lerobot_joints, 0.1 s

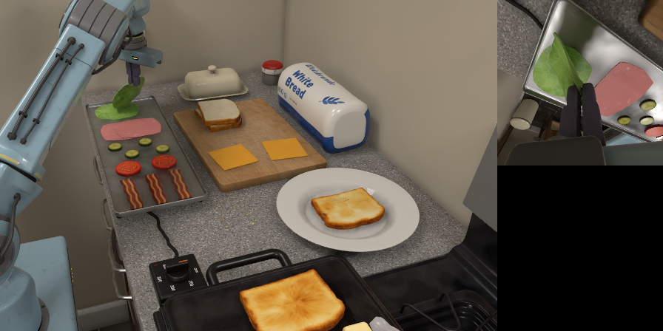R joints -43 54 38 57 -55 90 3, 398 568 104, -2 4 -100, 70 -72 -5, 3. Torso joints 525. Base. Camera 226 -695 626, 30 80 -52, 94 -35 1
{"j1.pos": -42.9, "j2.pos": 54.3, "j3.pos": 37.7, "j4.pos": 56.8, "j5.pos": -55.2, "j6.pos": 90.0, "j7.pos": 3.3, "grip.pos": 4, "t1.pos": 524.5, "forward.pos": 0.0, "left.pos": 0.0, "turn_left.pos": 0.0}

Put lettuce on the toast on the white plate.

{"j1.pos": -45.2, "j2.pos": 53.1, "j3.pos": 36.5, "j4.pos": 51.9, "j5.pos": -55.9, "j6.pos": 96.4, "j7.pos": -0.3, "grip.pos": 8, "t1.pos": 524.5, "forward.pos": 0.0, "left.pos": -0.2, "turn_left.pos": 0.0}
